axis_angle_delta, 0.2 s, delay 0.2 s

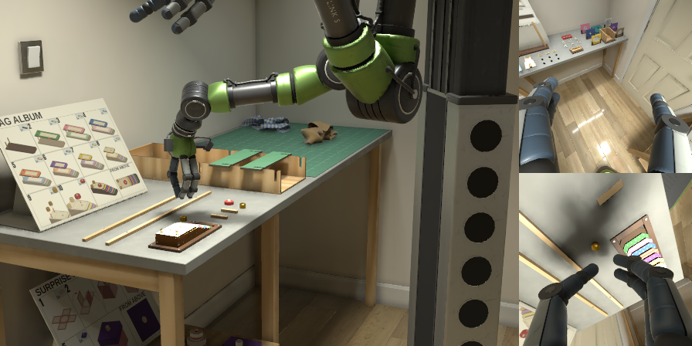R 474 -293 80, 2 16 -99, -51 85 13, 20, tips 0 -18 144, 12 19 146, -12 19 146. L 489 419 523, 76 31 -57, 38 -92 1, 126, tips 0 75 145, 12 -74 147, -12 -74 147. Base. Camera 447 1435 547, -9 -97 -24, -100 10 0

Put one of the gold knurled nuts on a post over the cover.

right position: -0.1 -1.4 -3.2; rotation: -0.63 0.02 0.78 14.5; gripper: 2.5; thumb: 0.0 -0.3 0.1; index: 0.0 0.2 0.1; middle: 0.0 0.1 0.1
left position: 0.0 0.0 0.0
base: 0.0 0.0 0.0
